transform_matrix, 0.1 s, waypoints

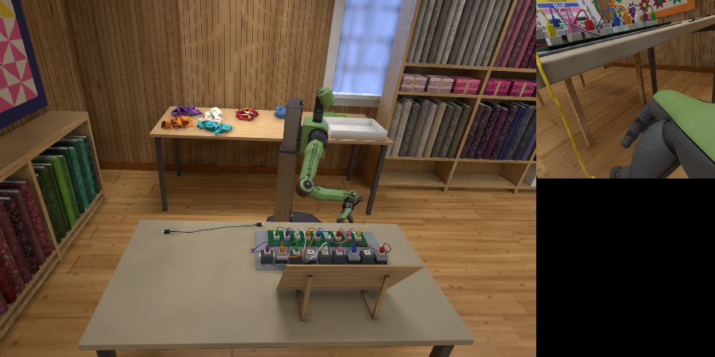R 311 -578 719, 40 -59 -70, -76 -64 10, 15, tips 15 26 124, 15 68 126, 6 43 74, -10 40 66. Base. Camera 68 -2080 1801, -13 87 -47, 98 18 6
matrix: 0.515 -0.757 0.403 0.311 -0.490 -0.645 -0.587 -0.578 0.704 0.105 -0.703 0.719; gripper: 0.015; thumb: 0.015 0.026 0.124; index: 0.015 0.068 0.126; middle: 0.006 0.043 0.074; ring: -0.010 0.040 0.066
base: 0.000 0.000 0.000

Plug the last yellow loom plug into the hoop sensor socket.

matrix: 0.496 -0.744 0.448 0.324 -0.500 -0.667 -0.553 -0.577 0.710 0.050 -0.702 0.714; thumb: 0.015 0.026 0.125; index: 0.014 0.068 0.125
base: -0.001 0.000 0.001
